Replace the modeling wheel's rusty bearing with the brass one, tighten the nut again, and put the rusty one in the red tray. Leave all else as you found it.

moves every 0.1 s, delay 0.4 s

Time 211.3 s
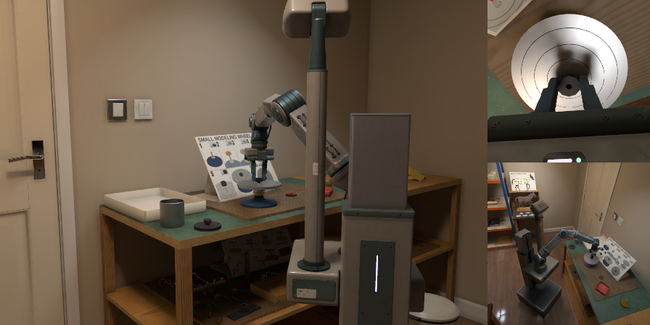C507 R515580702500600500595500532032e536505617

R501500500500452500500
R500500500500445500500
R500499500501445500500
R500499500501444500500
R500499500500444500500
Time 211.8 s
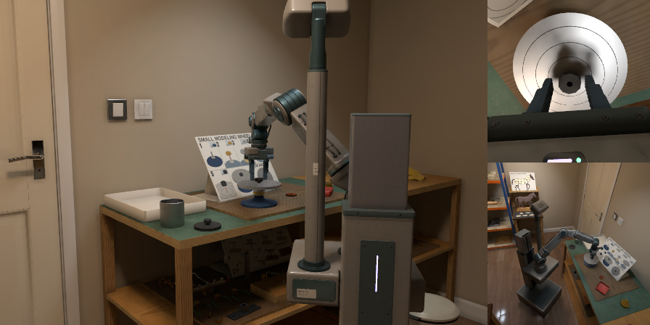C507 R515579701500600500588500548047e538504617

R500500500500444500500
R500500500500445500500
R501500500500445500500
R500500500500445500500
R500500500500444500500
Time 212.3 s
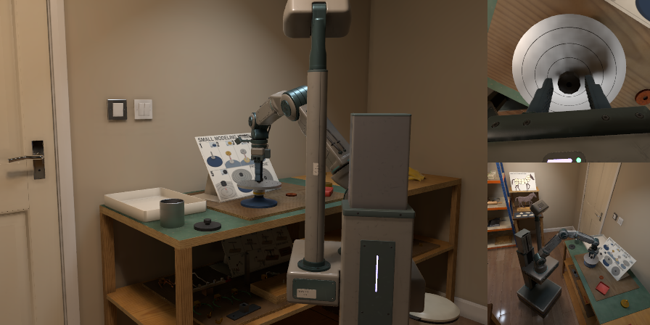C507 R515579702500600500509500600047e544501620

R500499500500444500500e508498503
R501500500501444500500
R500500500500445500500
R501500500500445500500
R501500500500444500500
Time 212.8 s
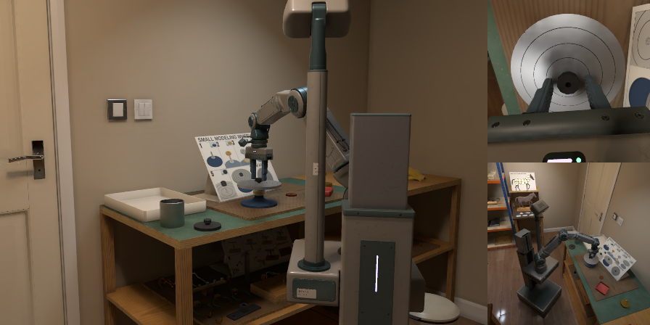C507 R515579702500600500422500563047e550500623

R500500499500444500500
R500499500500444500500
R500500500500445500500
R501500500501445500500
R500500500501444500500
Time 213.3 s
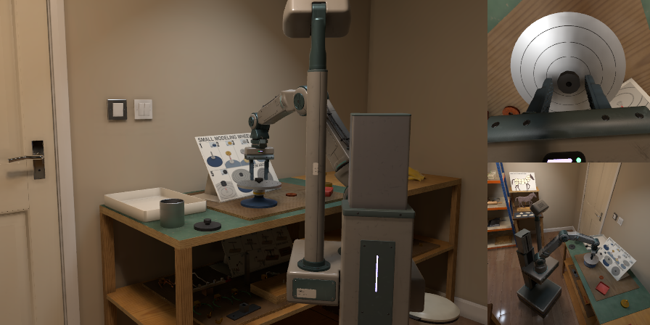C507 R515580702500600500402500480047e555499626

R500500500500444500500
R500500500500445499500
R501500500500445500500
R500500500500444500500
R501500500500444500500
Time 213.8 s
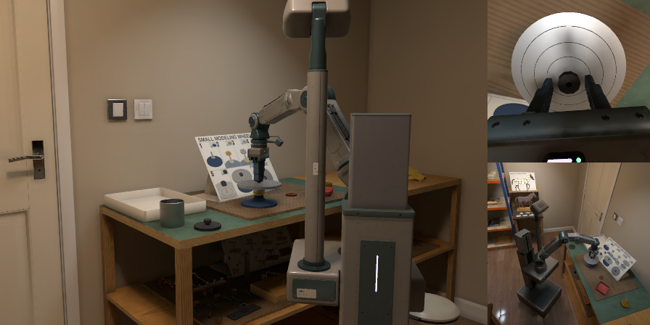C507 R515579702500600500472500404047e561498629

R500500500500444500500
R500500500500445500500e507502504
R500500500500445500500
R500500499500444500500
R501500500500444500500
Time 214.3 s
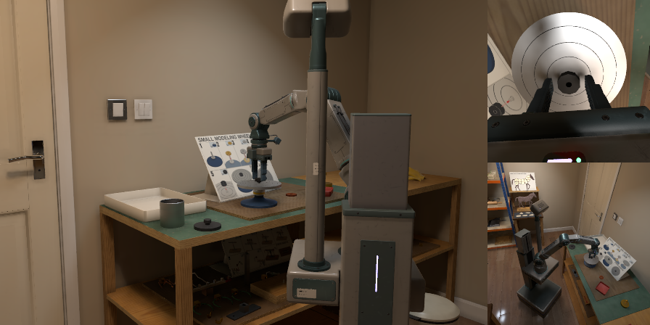C507 R515579702500600500564500424047e566499633

R501500500500450500500
R500500500500463500500
R500500500500473500500
R500500500500478500500
R500501500500478500500e509505507
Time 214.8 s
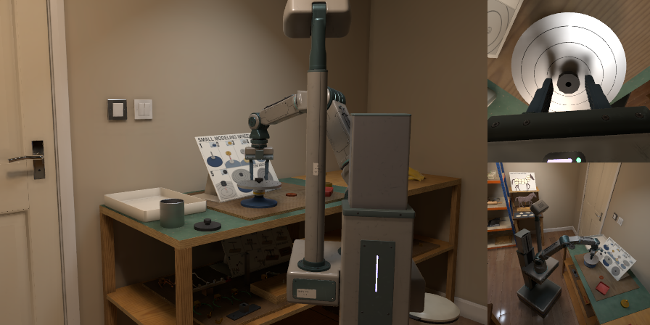C507 R515579702500600500599500511047e571501636

R500500500500482500500e515509512
hold
hold
R500500499500500500500
hold
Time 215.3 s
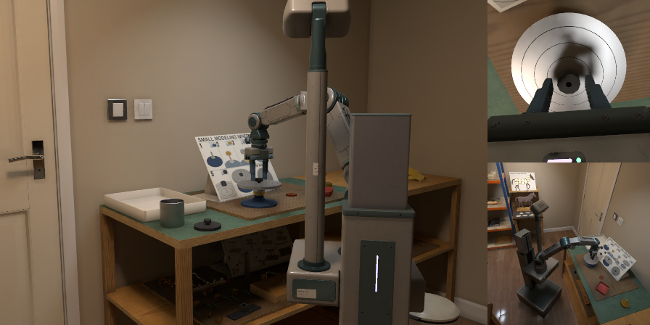C507 R515579702500600500582500557047e574502638

R501500500500500500460
R500499500500500500460
R501500501500500500467
hold
R500500500500510500500
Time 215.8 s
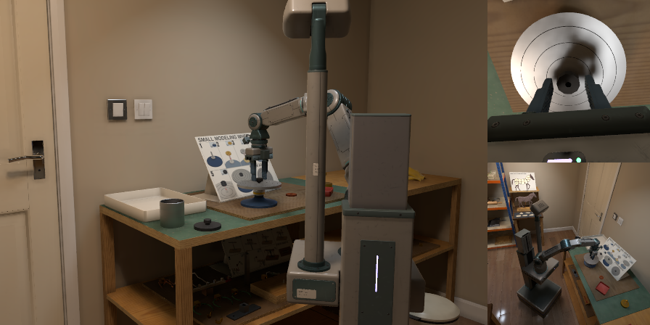C507 R515579702500600500575500566047e577504641

R500500500500530500500
R500500500500548500500
R500500500500555500500
R500500500501556500500
R501500501501556500500
